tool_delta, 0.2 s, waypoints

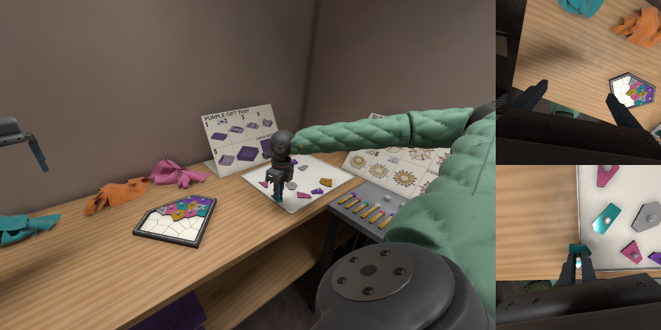R 116 493 651, 0 100 -1, 68 0 73, 11. L -535 258 405, 0 100 0, 67 0 74, 110. Base. Camera 553, 0 49 87, 100 0 0

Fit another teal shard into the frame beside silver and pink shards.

R538454492501501485489 L501500501 B500500500
